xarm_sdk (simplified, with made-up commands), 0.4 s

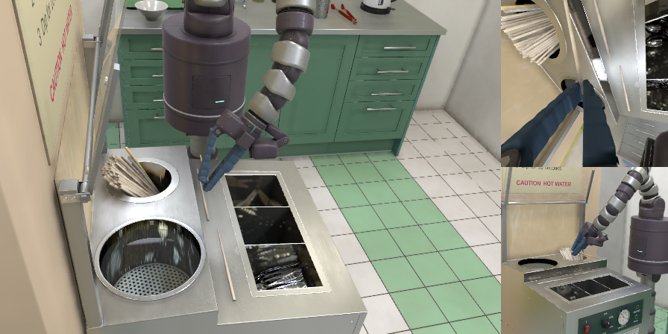R 584 -83 419, 22 -61 -76, 25 79 -56, 5. Camera 1455 -234 1153, -76 23 -60, 22 97 9
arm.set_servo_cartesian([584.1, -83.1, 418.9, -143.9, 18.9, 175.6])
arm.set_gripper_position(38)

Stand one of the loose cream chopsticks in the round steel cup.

arm.set_servo_cartesian([578.3, -151.8, 476.0, -140.7, 31.9, 164.8])
arm.set_gripper_position(0)
